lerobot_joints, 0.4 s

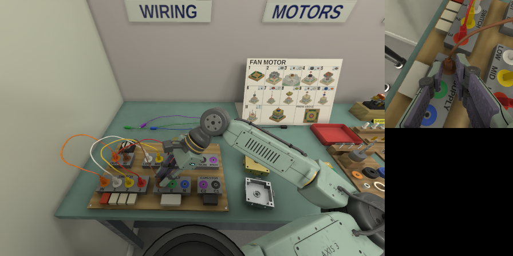R joints 76 83 -76 138 127 -78 130, 477 97 63, -25 60 -76, 92 39 1, 19. Torso joints 620. Base. Camera 239 2 504, 73 2 -69, 2 -100 0
{"j1.pos": 76.4, "j2.pos": 82.8, "j3.pos": -75.5, "j4.pos": 138.3, "j5.pos": 127.2, "j6.pos": -78.3, "j7.pos": 129.5, "grip.pos": 16, "t1.pos": 620.0, "forward.pos": 0.0, "left.pos": 0.0, "turn_left.pos": 0.0}

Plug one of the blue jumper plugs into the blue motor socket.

{"j1.pos": 76.9, "j2.pos": 84.0, "j3.pos": -71.9, "j4.pos": 135.9, "j5.pos": 130.8, "j6.pos": -81.4, "j7.pos": 128.6, "grip.pos": 16, "t1.pos": 620.0, "forward.pos": 0.0, "left.pos": 0.1, "turn_left.pos": 0.0}
